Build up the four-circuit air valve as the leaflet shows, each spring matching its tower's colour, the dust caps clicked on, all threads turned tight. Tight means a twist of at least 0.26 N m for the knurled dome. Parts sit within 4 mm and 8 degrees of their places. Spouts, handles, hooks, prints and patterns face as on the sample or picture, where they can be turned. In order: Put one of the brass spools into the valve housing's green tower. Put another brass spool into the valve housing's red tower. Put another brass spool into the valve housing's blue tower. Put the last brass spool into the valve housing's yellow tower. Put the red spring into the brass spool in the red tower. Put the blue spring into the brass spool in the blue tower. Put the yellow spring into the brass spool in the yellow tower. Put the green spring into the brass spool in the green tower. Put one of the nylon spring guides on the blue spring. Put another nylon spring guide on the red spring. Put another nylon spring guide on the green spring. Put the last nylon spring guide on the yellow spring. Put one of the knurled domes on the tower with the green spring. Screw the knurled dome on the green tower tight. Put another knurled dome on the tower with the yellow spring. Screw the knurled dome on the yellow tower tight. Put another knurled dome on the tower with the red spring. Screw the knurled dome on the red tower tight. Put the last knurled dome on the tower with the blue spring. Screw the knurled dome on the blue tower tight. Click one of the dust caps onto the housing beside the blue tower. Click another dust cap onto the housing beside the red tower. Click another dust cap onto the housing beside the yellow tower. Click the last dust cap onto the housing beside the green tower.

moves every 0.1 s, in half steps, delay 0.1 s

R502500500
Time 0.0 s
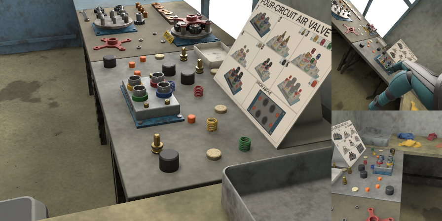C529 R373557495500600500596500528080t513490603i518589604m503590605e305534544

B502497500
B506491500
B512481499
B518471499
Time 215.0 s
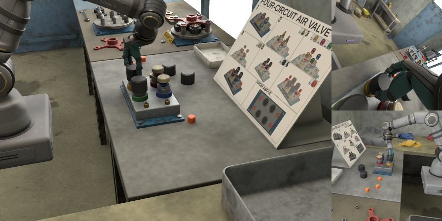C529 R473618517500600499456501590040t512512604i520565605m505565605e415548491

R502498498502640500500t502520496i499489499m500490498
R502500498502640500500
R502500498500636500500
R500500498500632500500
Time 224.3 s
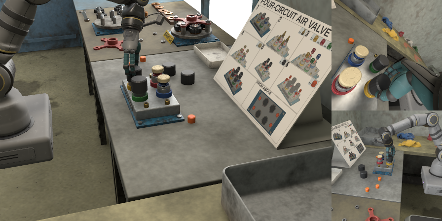C529 R473618516501600500472500404039t512512605i520564605m506564606e418551495

hold
hold
R502498500500498500500t503517497i499491499m500489497
R502498500500494500500t501508499i499496500m500495499
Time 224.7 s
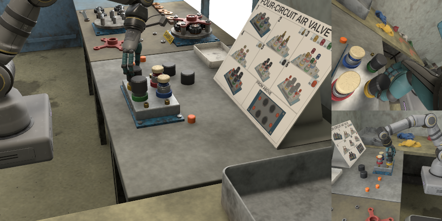C529 R473618516500600499464500407039t512512605i520564605m506564606e420552496

R502498500500488500500t500499500i499500500m500501500
R502498498500478502500t500499500i500501500e496494491
R502498498500458502500t500498500i500501500m500501500
R502498498500436502500t500498500i500502500m500501500
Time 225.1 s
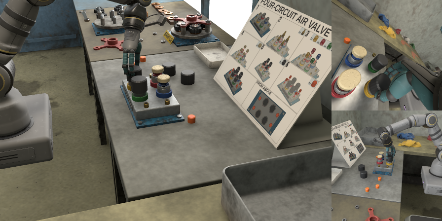C529 R473618517500600500472500404043t512510605i520566606m505566606e419551495

R502500498500406500500t499496500i500503500m500503500
R500500498500382500500t500495500i500506500m500508500
R500498498500368500500t500497500m500506500
R500498498500362500500t501499500
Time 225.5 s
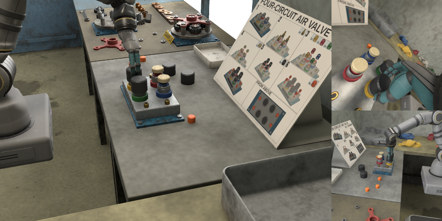C529 R473618517500600500527500404052t512506605i520571606m505572606e411546492

R500498500500360500500
R500500500500362500500m500500499
R500500500500370500500
R502498500500378500500
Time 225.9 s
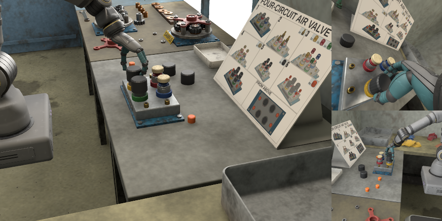C529 R473618517499600500588501453054t513506605i520573606m505573605e391540487

R502498500500388498500
R504496501500400498500
R504496499501408496500
R504496499500412498500
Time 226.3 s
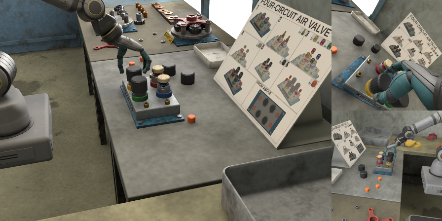C529 R473618517499600500599501516054t513506605i520573606m505573605e381539484

R504500499500410498500
R504500499500408500500
R504498501502402498500
R504498501502388498500
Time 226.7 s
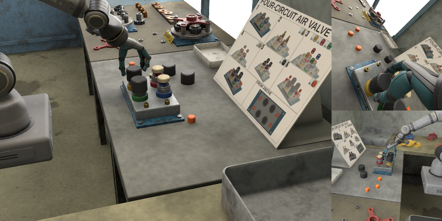C529 R473619516499600499578502563054t513506605i520573606m505573605e385539481

R504498503502372498500
R504498503502362498500
R502498500502360498500
R500500498502360500500
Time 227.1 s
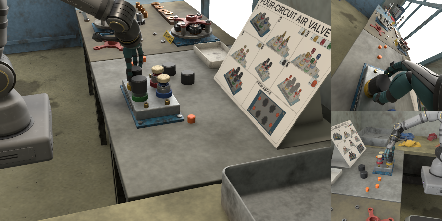C529 R473618517500600499516501599054t513506605i520573606m505573605e398541486

R498500498502360500500
R498500500502358502500
R498500500500368502500
R500500500500394502500
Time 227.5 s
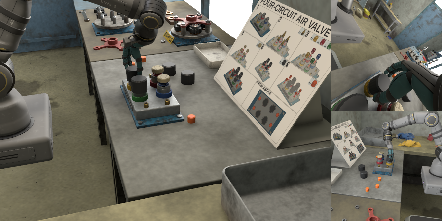C529 R473618517500600500438500578054t513506605i520573606m505573605e415548492

R500500498500426500500
R500498498500460500500
hold
hold
